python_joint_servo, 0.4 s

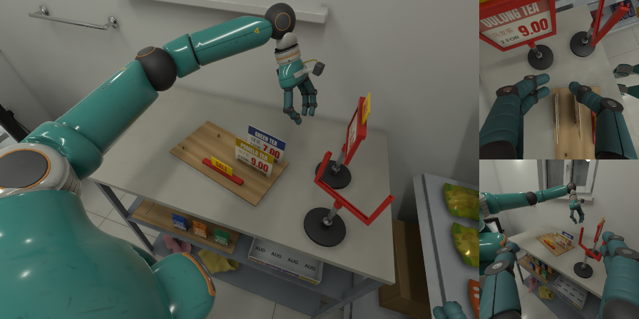R joints 9 53 33 137 124 -59 55, 321 -195 1170, 33 94 -7, 94 -33 8, 126, tips 0 -75 146, 12 74 147, -12 74 147. L joints 92 57 -55 63 -74 86 -139, 616 208 1074, 13 -45 -89, -97 -23 -2, 29, tips 0 24 145, 12 -23 147, -12 -23 147. Torso joints 470. Base. Camera 176 -114 1487, 38 53 -76, 82 -57 1
right.servo_j([0.153, 0.922, 0.575, 2.394, 2.166, -1.037, 0.962])
right.gripper.move(0.126)
right.move_thumb(0.000, -0.075, 0.146)
right.move_index(0.012, 0.074, 0.147)
right.move_middle(-0.012, 0.074, 0.147)
left.servo_j([1.604, 0.999, -0.968, 1.099, -1.285, 1.504, -2.434])
left.gripper.move(0.029)
left.move_thumb(0.000, 0.024, 0.145)
left.move_index(0.012, -0.023, 0.147)
left.move_middle(-0.012, -0.023, 0.147)
torso.move(0.470)
base.move(0.000, 0.000, 0.000)

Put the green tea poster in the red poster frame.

right.servo_j([0.153, 0.921, 0.574, 2.393, 2.166, -1.038, 0.961])
left.servo_j([1.335, 1.183, -0.838, 1.165, -1.123, 1.399, -2.603])
left.gripper.move(0.030)
left.move_thumb(0.000, 0.025, 0.145)
